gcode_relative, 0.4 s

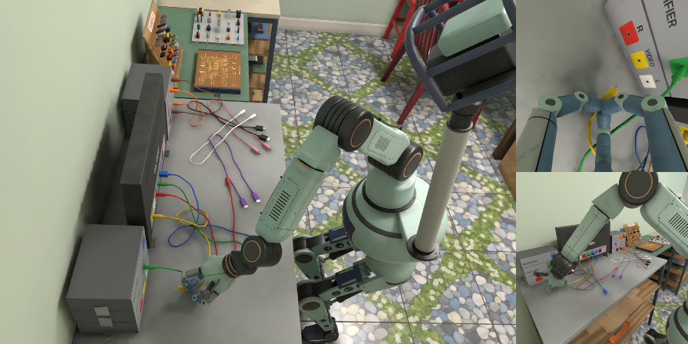R 537 335 34, 68 -2 -73, 35 -87 35, 1, tips 0 -9 134, 6 3 131, -7 7 134. Base. Camera 481 931 1123, -9 -68 -73, -100 4 9

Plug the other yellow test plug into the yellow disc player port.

G91 G1 X51.9 Y-0.4 Z-5.3 A0.0 B0.0 C0.0 S0.0
M100 (thumb) 0.0 1.1 -0.7
M100 (index) -0.8 -0.9 -0.6
M100 (middle) 1.0 -0.9 -0.8
